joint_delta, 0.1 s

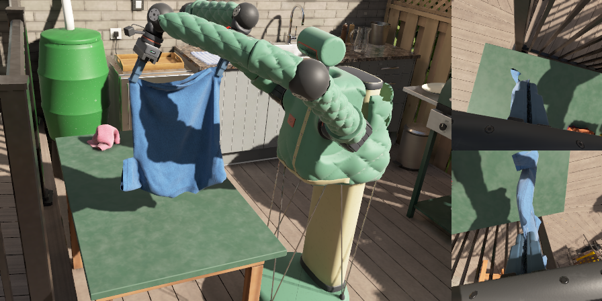R joints 127 21 -81 109 -75 99 -90, 578 92 1391, 42 0 -91, 0 100 0, 4. L joints 129 28 -104 83 -77 84 -127, 874 92 1391, 43 0 -90, 0 -100 1, 3. Torso joints 624. Base. Camera 1232 1521 1856, -40 -81 -44, -91 41 7

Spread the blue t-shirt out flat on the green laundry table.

R500501500500500501499498 L500499501500500500501497 B500500500
